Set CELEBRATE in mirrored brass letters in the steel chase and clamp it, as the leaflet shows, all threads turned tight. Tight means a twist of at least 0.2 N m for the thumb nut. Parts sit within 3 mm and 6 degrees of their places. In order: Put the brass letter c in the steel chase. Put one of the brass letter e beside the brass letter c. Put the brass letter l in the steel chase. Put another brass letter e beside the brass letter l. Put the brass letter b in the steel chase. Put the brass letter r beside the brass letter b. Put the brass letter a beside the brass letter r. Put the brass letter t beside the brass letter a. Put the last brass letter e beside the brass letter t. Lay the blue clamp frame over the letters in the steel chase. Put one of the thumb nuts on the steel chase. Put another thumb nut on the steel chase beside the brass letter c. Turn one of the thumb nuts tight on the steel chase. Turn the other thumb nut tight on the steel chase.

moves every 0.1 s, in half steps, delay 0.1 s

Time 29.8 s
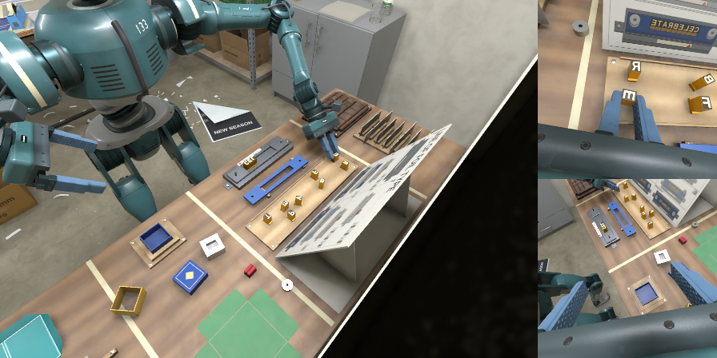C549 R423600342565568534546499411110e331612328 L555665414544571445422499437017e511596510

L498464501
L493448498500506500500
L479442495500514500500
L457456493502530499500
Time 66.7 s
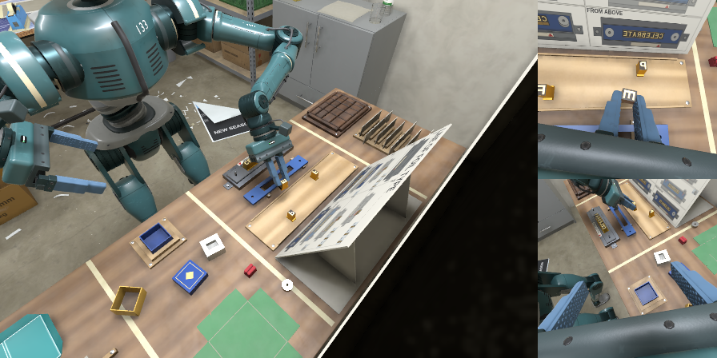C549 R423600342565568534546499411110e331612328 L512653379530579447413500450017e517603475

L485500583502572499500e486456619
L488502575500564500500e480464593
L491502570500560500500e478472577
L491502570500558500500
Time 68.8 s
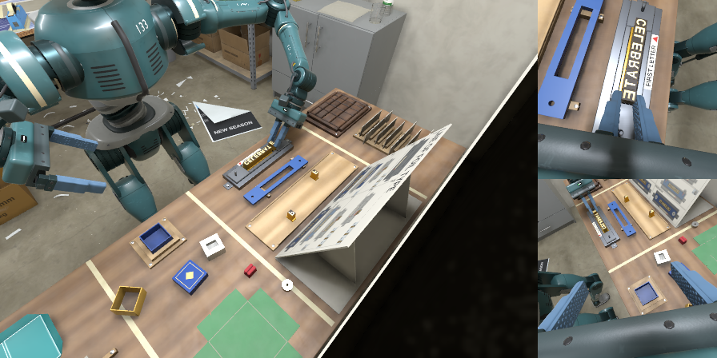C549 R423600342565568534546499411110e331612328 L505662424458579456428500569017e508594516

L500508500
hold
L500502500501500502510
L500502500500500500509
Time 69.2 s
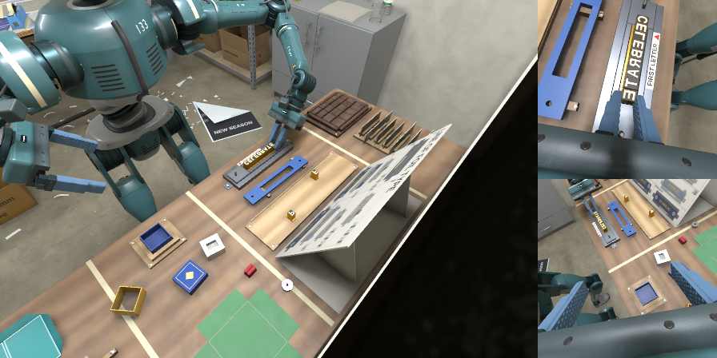C549 R423600342566568534546499411110e331612328 L505663424458579456427500569017e508594516

hold
hold
hold
hold
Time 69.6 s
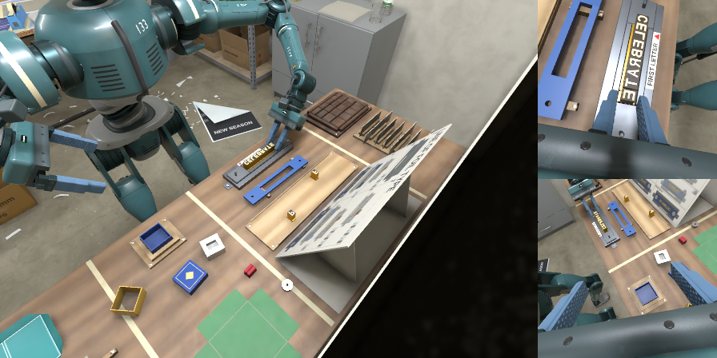C549 R423600342565568534546499411110e331612328 L505663424458579456428500569026e508594516

L500476500
L499452498501500502506
L501440485499500503500
L502440467493500505524
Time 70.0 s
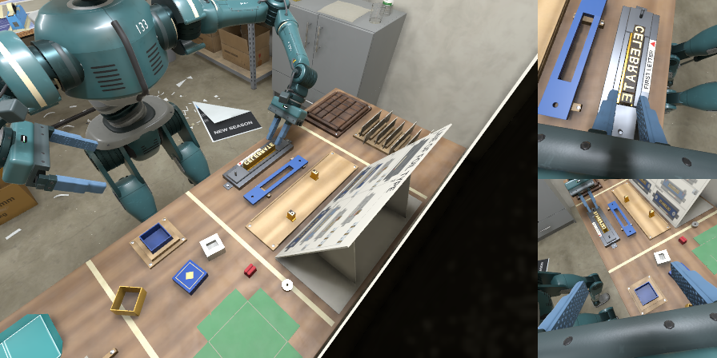C549 R423600343565568534546499411110e331612328 L505657423457579456427499569030e508593517

L506460431487502511500e525498454
L509486402485504517512e536514422
L512514392483504517500
L510538404482504515500
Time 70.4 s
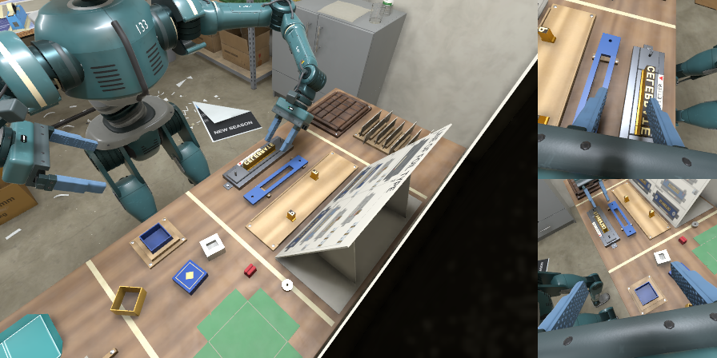C549 R423600342565568534546499411110e331612328 L507650407450570450429499570053e512594507

L509540428485502512500
L505530451492500507500
L503516475
L502506493498500501500
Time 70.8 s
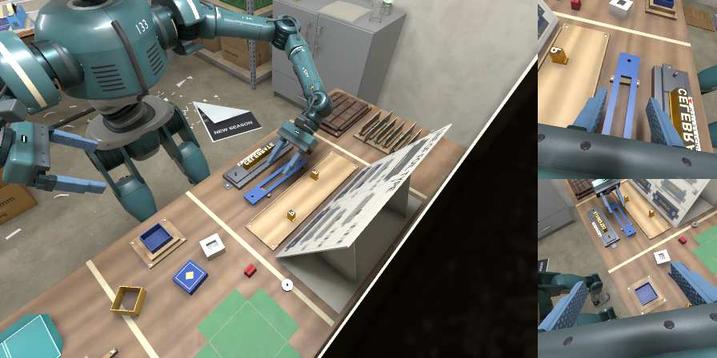C549 R423600342565568534546499411110e331612328 L508657393443562445430499571053e516602492

hold
hold
L501520502
L499538503501498502500
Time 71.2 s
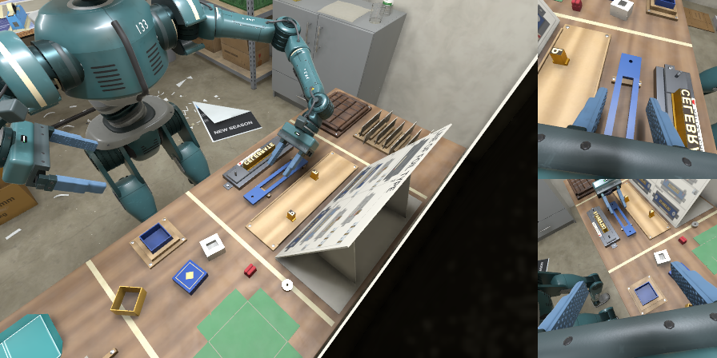C549 R423600342565568534546499411110e331612328 L508658392443561445430500572053e516603491

L498542501
L500536500
L500522500
hold
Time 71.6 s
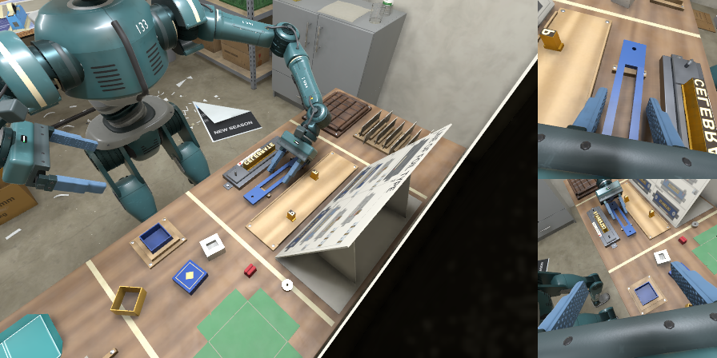C549 R423600342565568534546499411110e331612328 L508666393443561445430499571053e515607489

hold
L500500500502500499460
L500500500502500499460
L500500500500500500460
L500500500500500500460
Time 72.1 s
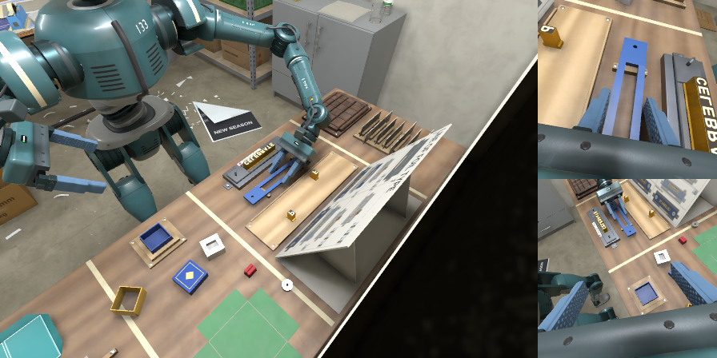C549 R423600342565568534546499411110e331612328 L508666393443561445429498571042e515607489

L500496500500500500490
L500480500500500500490
L500460500500500500490
L497444503
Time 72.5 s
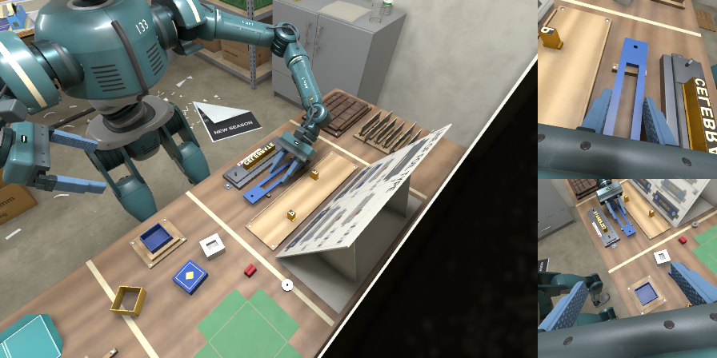C549 R423600342565568534546499411110e331612328 L508665393443561445430498571042e515606489

L491438514
L474446538498498501500e495464553
L458464559497496499500
L451494568
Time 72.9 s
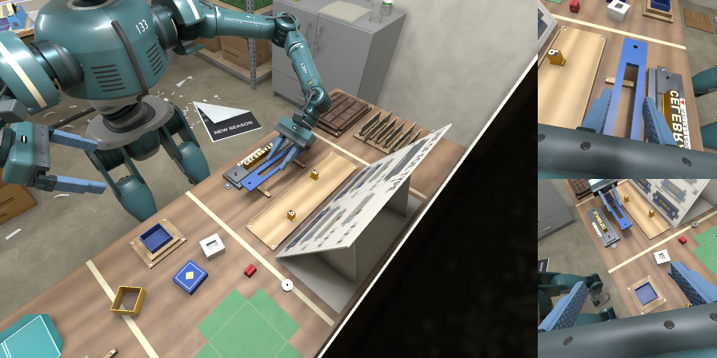C549 R423600342565568534546499411110e331612328 L505653397444561444429499570042e515600497

L452516565500498500500
L464524550
L476520533500498500500
L489510517
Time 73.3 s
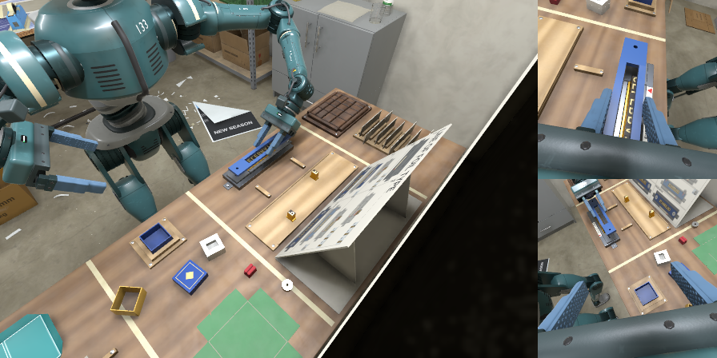C549 R423600343565568534546499411110e331612328 L496654410446561443427500569042e510597511

L496502506
hold
hold
L502506499501502502500
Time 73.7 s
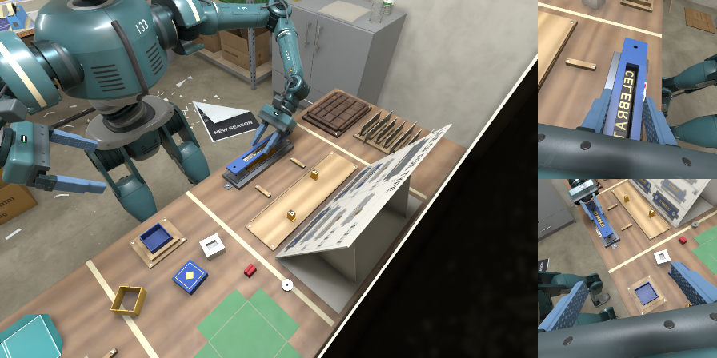C549 R423600342565568534546499411110e331612328 L494656412446561442427500568042e509597513

L502510499
L501508497499500503500
hold
L500500500500500500500
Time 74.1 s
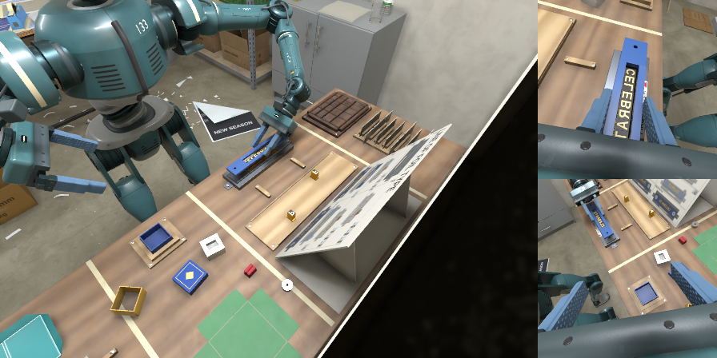C549 R423600342565568534546499411110e331612328 L495657412445561443427499569042e510598512

hold
hold
L500504500
L499508503
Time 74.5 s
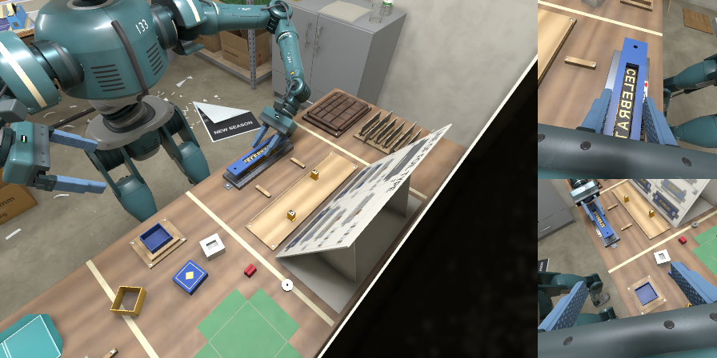C549 R423600342565568534546499411110e331612328 L495657412445561443427499569042e510598512

L499512503
L501512502
L502508499
hold
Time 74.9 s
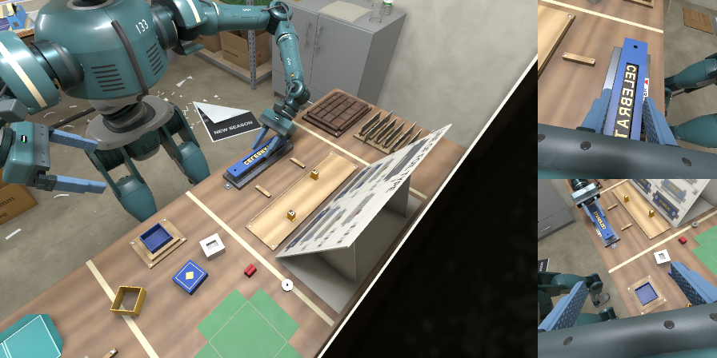C549 R423600342565568534546499411110e331612328 L494660412445561443427499569042e510599512

hold
hold
L500502500
L500504500
L498506501
